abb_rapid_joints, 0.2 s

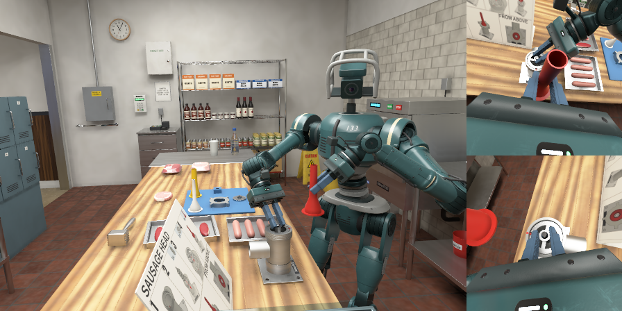R joints 68 1 -53 53 76 -66 143, 614 105 158, 18 69 -70, 97 -26 -1, 21. L joints 53 49 -33 116 -109 76 8, 517 165 261, 55 -50 -66, -68 -74 -1, 22. Torso joints 474. Base. Camera 1290 709 567, -63 -75 -21, -76 65 -3
T_ROB_R: MoveAbsJ [68.5,0.8,-52.5,53.5,76.3,-66.4,142.9], vmax, fine, tool0;
T_ROB_R: g_MoveTo 20.9;
T_ROB_L: MoveAbsJ [53.5,48.7,-33.2,115.9,-108.9,75.8,7.7], vmax, fine, tool0;
T_ROB_L: g_MoveTo 22.4;
Set_torso [474.5];
Set_base [0.0,0.0,0.0];

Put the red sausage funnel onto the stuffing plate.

T_ROB_R: MoveAbsJ [69.0,0.2,-51.8,51.2,78.0,-67.8,138.9], vmax, fine, tool0;
T_ROB_R: g_MoveTo 11.2;
T_ROB_L: g_MoveTo 12.2;
Set_base [0.0,-0.2,0.0];
